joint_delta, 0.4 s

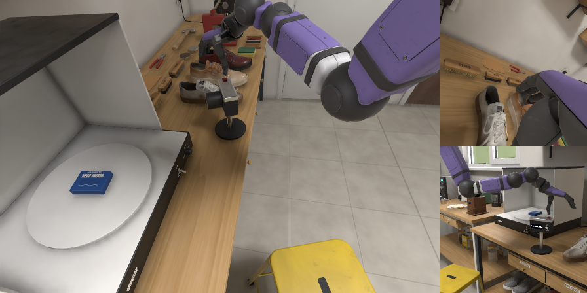R joints 57 18 90 -28 -57 11, 415 -450 230, 17 -13 -98, 78 -59 21, 93, tips 15 -14 120, 21 107 117, 4 109 121, -13 110 117, -29 105 96. Torso joints 504. Base. Camera 211 219 560, 21 -65 -73, -97 -22 -9

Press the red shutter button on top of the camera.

R567456669257426707500t500499500i500500500m500500500r500500500l500500500 B500500500
